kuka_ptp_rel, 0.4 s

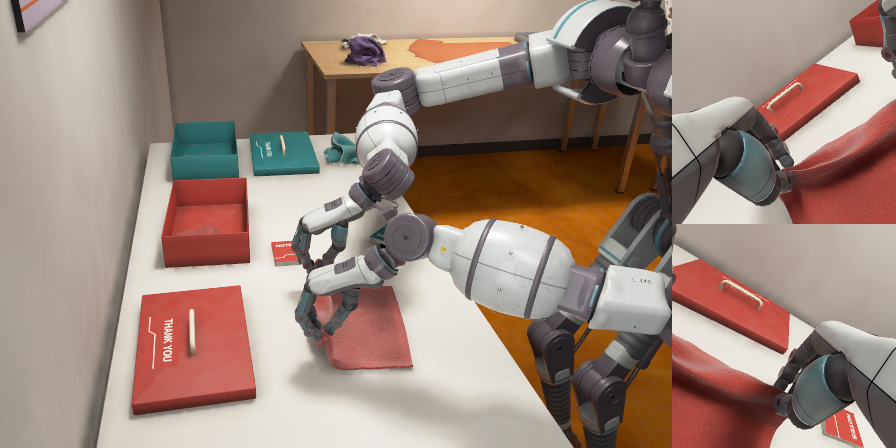R joints 94 33 -86 102 27 -84 89, 798 -70 78, 13 -4 -99, 95 -28 14, 2, tips 22 49 152, 30 71 154, 5 72 154. L joints 80 41 -64 95 40 -55 37, 851 141 78, 14 -5 -99, -95 28 -15, 2, tips 22 -48 152, 30 -71 154, 5 -71 153. Torso joints 464. Base. Camera 1150 1022 789, -30 -83 -47, -94 33 2

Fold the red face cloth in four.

R: PTP_REL {A1 0.56, A2 0.67, A3 -1.30, A4 5.08, A5 -3.94, A6 -3.53, A7 3.32}
R: GRIP(0.0)
R: SET_index({index_x -0.3, index_y -2.2, index_z -0.1})
R: SET_middle({middle_x 0.8, middle_y -1.4, middle_z -0.5})
L: PTP_REL {A1 -2.22, A2 3.27, A3 1.56, A4 6.01, A5 -4.04, A6 1.05, A7 3.41}
L: GRIP(0.0)
SET_torso({t1 -1.9})
